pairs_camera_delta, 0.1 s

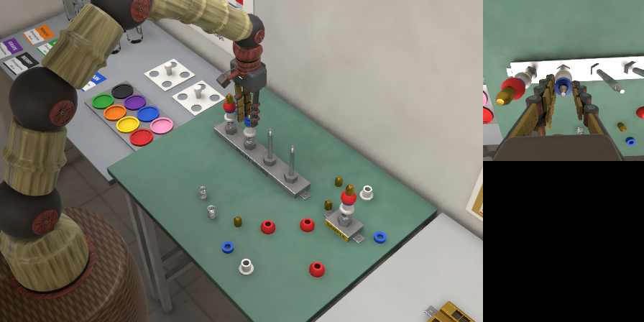R 21 -122 1584, 3 69 73, 64 54 -54, 28. Base. Camera 1203, -3 -69 -73

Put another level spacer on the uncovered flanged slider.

position x=+1 y=+6 z=+7 rotation rx=+0.2 ry=+0.1 rz=-0.1 grip=+10
